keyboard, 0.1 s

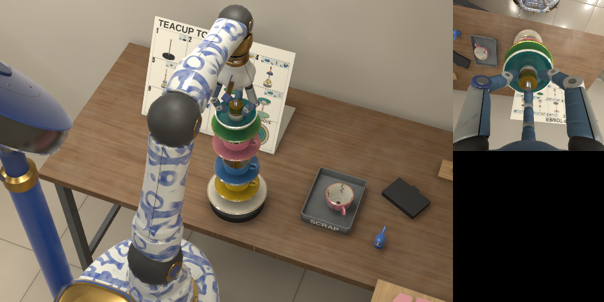R -1 1302 1191, 0 100 0, -74 0 68, 39, tips 0 -28 146, 24 14 147, -24 14 146. Camera 1686, -1 78 63, 100 2 0

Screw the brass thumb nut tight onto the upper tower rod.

> q12 x1
